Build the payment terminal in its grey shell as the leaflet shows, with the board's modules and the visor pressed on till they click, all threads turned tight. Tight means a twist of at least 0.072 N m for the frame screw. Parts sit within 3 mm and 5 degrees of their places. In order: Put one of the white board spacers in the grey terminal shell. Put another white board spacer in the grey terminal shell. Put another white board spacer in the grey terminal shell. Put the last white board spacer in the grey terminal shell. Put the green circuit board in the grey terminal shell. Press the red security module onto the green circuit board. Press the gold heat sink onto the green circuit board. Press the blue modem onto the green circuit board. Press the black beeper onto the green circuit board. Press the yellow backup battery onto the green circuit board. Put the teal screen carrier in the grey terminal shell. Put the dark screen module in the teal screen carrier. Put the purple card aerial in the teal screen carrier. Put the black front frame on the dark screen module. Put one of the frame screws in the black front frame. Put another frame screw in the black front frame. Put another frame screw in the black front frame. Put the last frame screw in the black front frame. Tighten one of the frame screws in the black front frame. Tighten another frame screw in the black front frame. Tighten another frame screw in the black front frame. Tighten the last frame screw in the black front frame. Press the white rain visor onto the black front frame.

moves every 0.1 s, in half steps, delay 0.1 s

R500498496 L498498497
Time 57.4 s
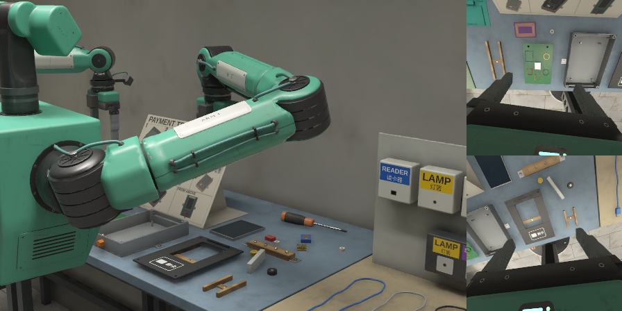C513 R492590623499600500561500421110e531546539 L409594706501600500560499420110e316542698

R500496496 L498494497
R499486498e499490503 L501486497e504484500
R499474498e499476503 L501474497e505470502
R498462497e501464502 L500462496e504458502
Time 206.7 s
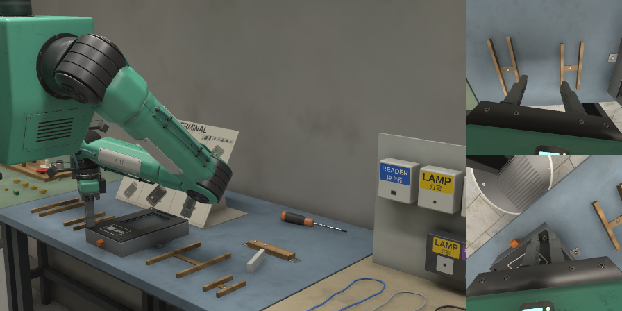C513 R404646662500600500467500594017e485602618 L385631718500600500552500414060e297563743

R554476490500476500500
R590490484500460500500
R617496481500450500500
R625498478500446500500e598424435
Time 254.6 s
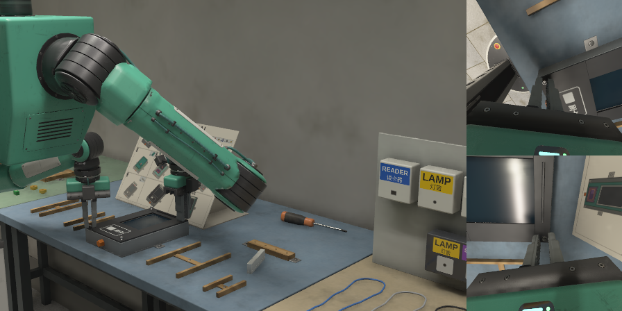C513 R465648676500600500544500590017e503598591 L405647663500600500599500514008e324624695

R500498500500384500500 L501498501500610500500
R499498499500386500500 L501500501500608500500
R499498496500386500500 L501500501501608499500e536456573
R499498499500384500500 L503500500501610499500
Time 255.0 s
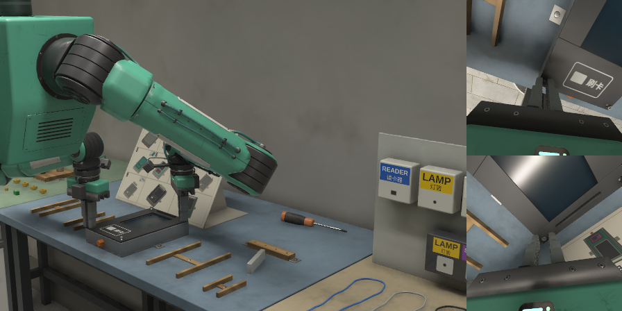C513 R465648676500600500463500593017e510589594 L405647663499600500580500440007e330616711

R500500500499384499500 L503500500500610500500
R499500499499384499500 L503500500500612500500
R499498499499386501500 L503500500500610500500
R500498497499388501500e516458517 L504500499499608499500e542450551
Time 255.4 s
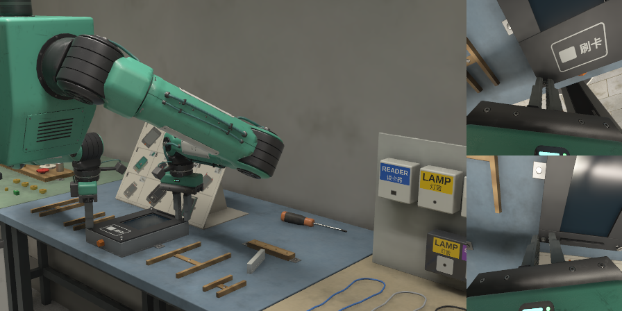C513 R465648676501600500406501535017e514581598 L404647663499600500513500401007e337607724

R501498499500384500500 L503500497499610499500
R499498499500384500500 L503500497499612499500
R499498499500384500500 L503500497500608500500
R499498499500384500500 L503500497500590500500
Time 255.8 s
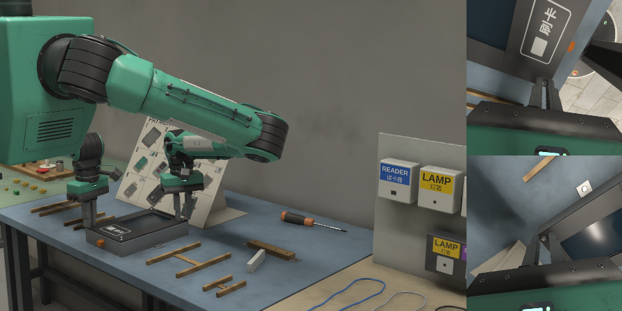C513 R465648676500600500411500455017e517573601 L405647663499600500439500421007e345597734

R500498497500398500483 L502500496499572499500
R500498497500472500500 L502500496499560499500
R500498497500550500500 L502500496500558500500
R500498497500592500500e493524490 L502500496500558500500
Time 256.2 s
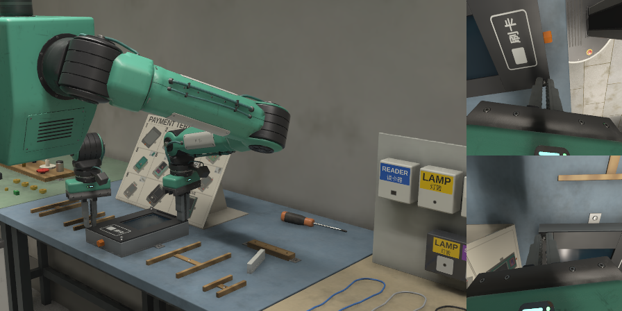C513 R465648676500600500438500421008e518568603 L405647664500600500408500461007e351591739

R500498497501600501500 L500500494500558500500
R500498497501602501500 L499500496500558500500
R499498496500600500500 L499502496500558500500
R499498496500600500500 L499502496500558500500e529466516
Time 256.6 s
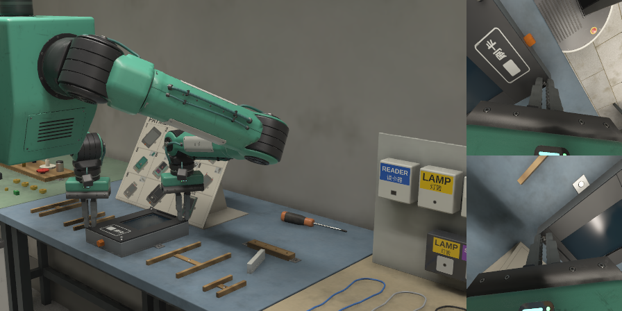C513 R465648676500600500402500482008e517574601 L405647663500600501400500501008e356585741

R499498496500598500500 L499502496499560501500
R499498496500582500500 L497502497499560501500
R499498496500568500500 L499502499500554500500
R497498497500560500500 L499502499500534500500
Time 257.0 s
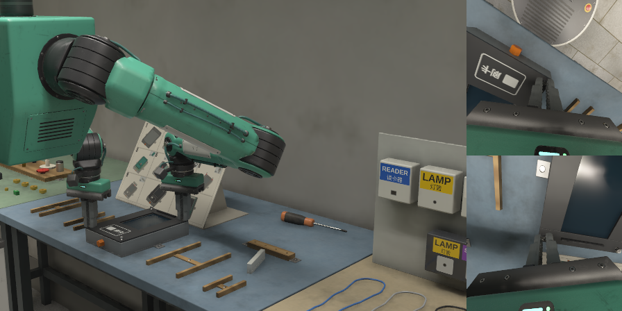C513 R466648676500600500411500545008e514580598 L405647663500600500409500542008e362579744

R497498497500556500500 L499502499501514501500
R496498496501556501500e493514496
R496498496501556501500
R496500496501556501500
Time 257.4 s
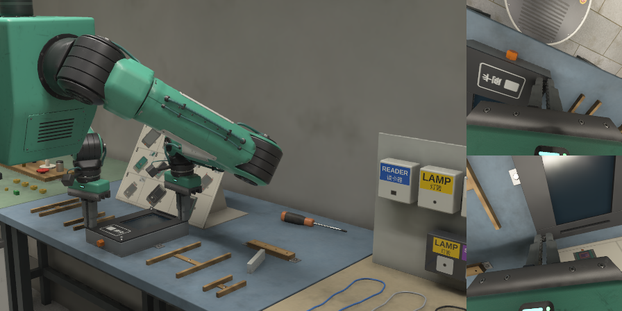C513 R466648676501600501437500577008e512584596 L405647663500600500414500552007e365576744

R496500496499558501500
R497500497499558501500
R497500497499556501500
R497500497500556500500
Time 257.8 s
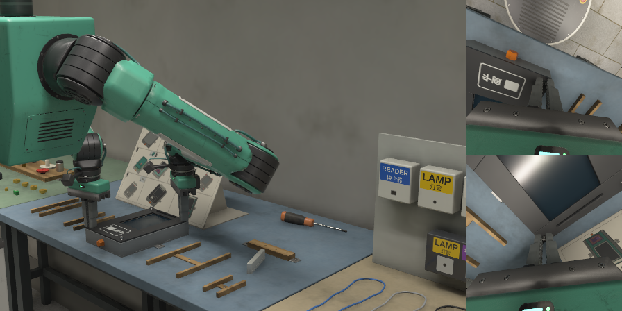C513 R466648676500600500474500597008e510588595 L405647663500600500414500552007e365576745

R497500497501554501500
R497500497501534501500
R496500498500512500500
hold
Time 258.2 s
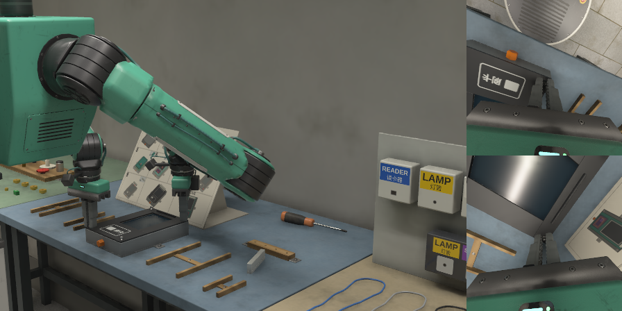C513 R466648676500600500504500600008e508592593 L405647663500600500414500552007e365576745

hold
R496500498501520501500 L497502497500520500500
R497500497501538501500 L497502497500538500500
R497500497500530500500 L497502497500532500500
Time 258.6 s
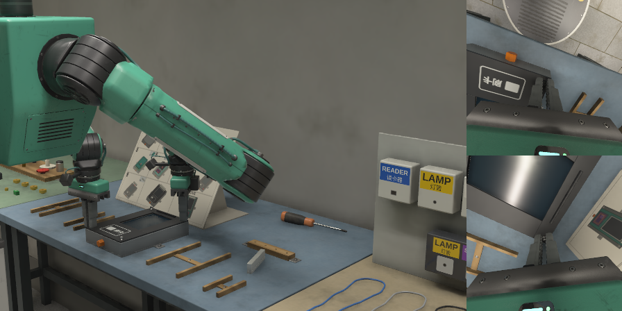C513 R466648676500600500514500599008e507593593 L405647663500600500420500559007e365576745

R496500498500512500500
hold
hold
R496500498500520503500 L497502500500522500500
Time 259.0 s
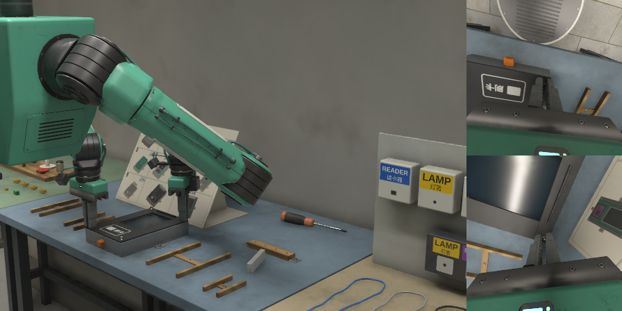C513 R466648676501600500523500597008e506594592 L405647663500600500426500567008e367574745

R497500497500538503500 L497502500500538500500
R497500497500530500500 L497502500501530501500
R496500498500512500500
hold
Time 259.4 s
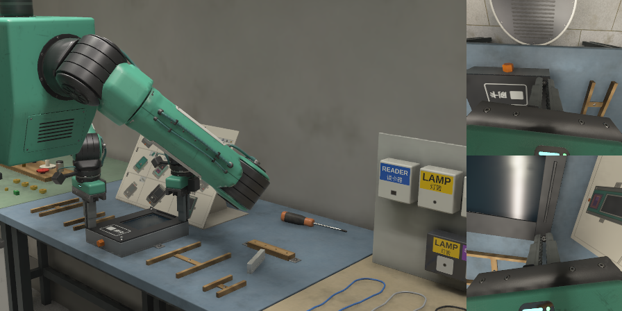C513 R466648676500600500541500591008e505596592 L405647663500600500439500579008e369571746

hold
R496500498500520500500 L497502500500522500500
R496500498500538500500 L497502500500540500500
R497500497500530500500 L497502500501532501500
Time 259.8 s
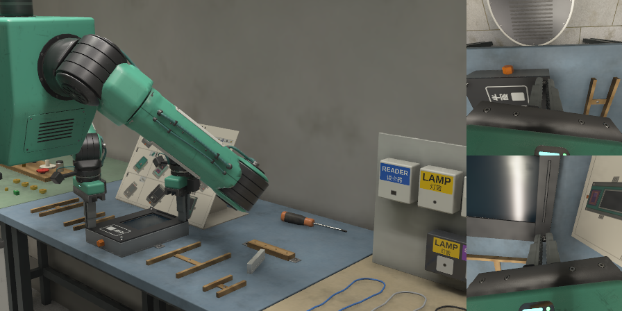C513 R465648676500600500550500587008e504597592 L405647663500600500448501585008e370570746

hold
hold
R497500500500450500510
R497498500500400500509e531456515
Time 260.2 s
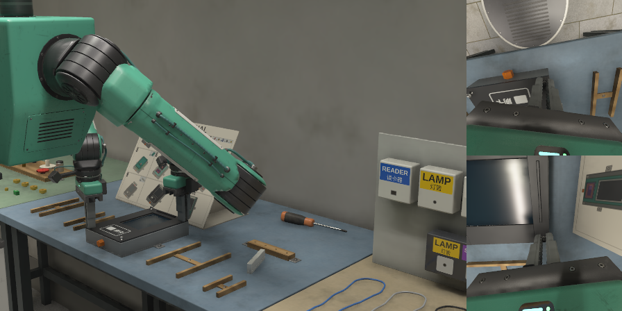C513 R465648676500600500555500583008e503599591 L405647663500600500456500590008e372568746

R497498500497378500500
R499498499499378499500
R499498499500376500500
R499498499500376500500
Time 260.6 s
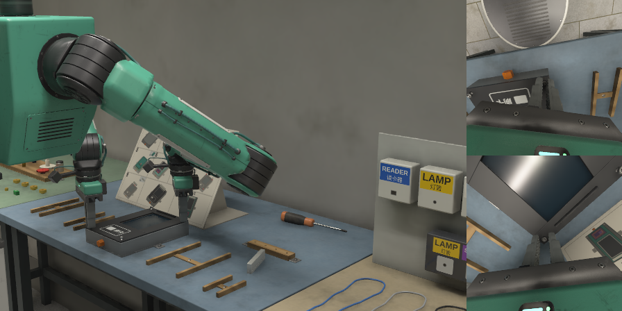C513 R465648676501600500472500596017e509590594 L405647663500600500456500590008e372568746

R500498500500376500500
R497498500500376500500
R497498500499376499500
R497498500499376499500
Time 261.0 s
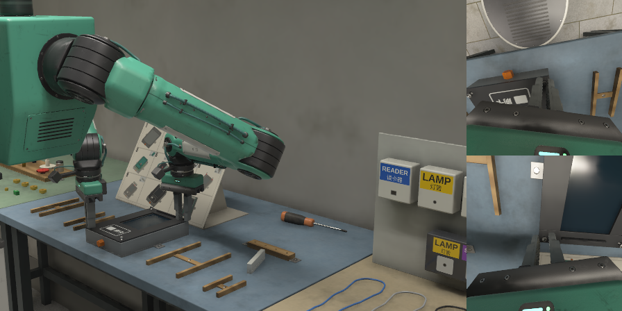C513 R465648676500600501407500537017e514581597 L405647663500600500456500590008e372568746

R499498499497378500500
R499498499499376501500e515456522
R497498500500374500500
R497498500500388500483
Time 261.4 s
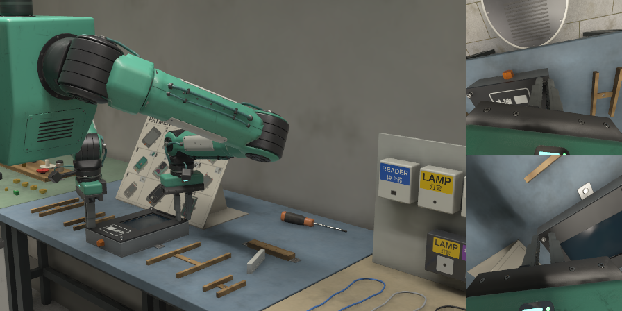C513 R465648676500600500413500451017e517572601 L405647663500600500456500590008e373568746

R499498499500454500500
R500498500500524500500
R499498499500560500500
R499498499500566500500
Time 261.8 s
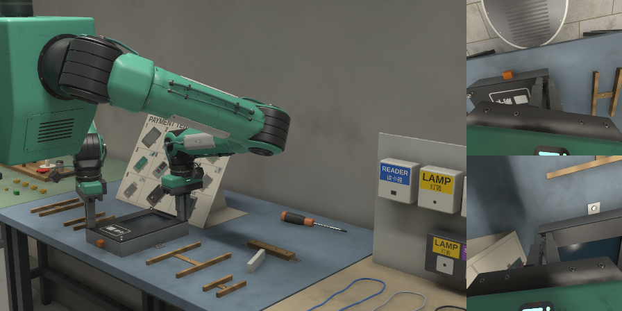C513 R465648676500600500424500435008e518569603 L405647663500600500456500590008e373568746

R499498499500568500500
R499500499500570500500
R497500497500568500500
R497500497500566500500
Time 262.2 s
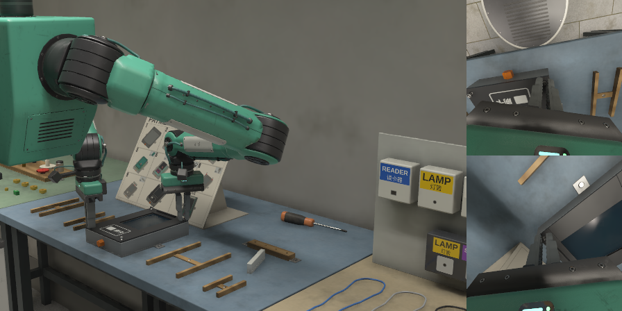C513 R465648676500600500402500479008e517574601 L405647663500600500456500590008e373568746

R497500497501568501500
R499500499501568501500e493518493
R499500499500568500500
R499500499500568500500
